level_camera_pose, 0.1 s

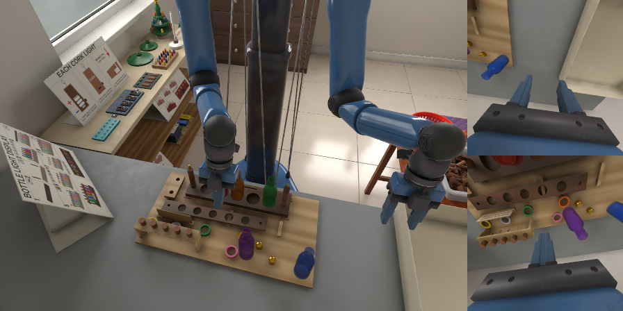R -59 663 433, -7 97 -25, 97 0 -26, 0. L 378 613 343, -5 98 -20, 97 0 -26, 50. Base. Camera 855, -2 74 67, 100 3 0
R485666358493597475597500474000 L594653336495598480597500474050 B500500500

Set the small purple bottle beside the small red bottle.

R489667356493597475597500474040
